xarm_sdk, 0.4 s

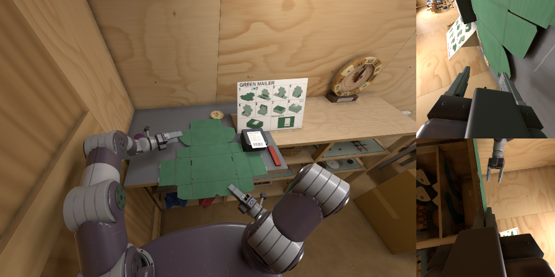R 317 -184 895, 82 56 9, -11 0 99, 7. L 611 38 987, 39 -88 -28, 31 41 -86, 69. Base. Camera 19 -16 1614, 65 -13 -75, -19 -98 0
right.set_servo_cartesian([317.3, -184.0, 895.0, 84.8, 3.7, 124.2])
right.set_gripper_position(64)
left.set_servo_cartesian([610.9, 38.4, 986.9, -108.1, 25.3, -164.3])
left.set_gripper_position(624)
base.move(0.0, 0.0, 0.0)

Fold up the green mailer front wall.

right.set_servo_cartesian([319.1, -183.6, 878.6, 75.4, 10.4, 122.9])
right.set_gripper_position(0)
left.set_servo_cartesian([612.6, 40.9, 988.8, -108.4, 25.9, -163.9])
base.move(-0.1, -0.1, 0.0)
